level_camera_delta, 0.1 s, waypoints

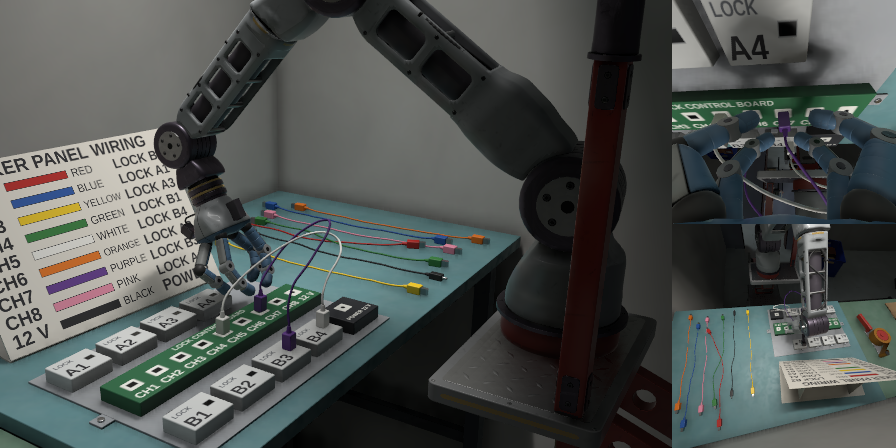R -135 479 1135, 41 87 -28, 55 0 83, 47, tips 18 -31 131, 18 32 130, -18 19 147, -18 -19 147. Base. Camera 533, 0 31 95, 100 -1 0

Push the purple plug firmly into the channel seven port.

R505503497500500500501t500500500i500500500m500501500r500500500 B500500499
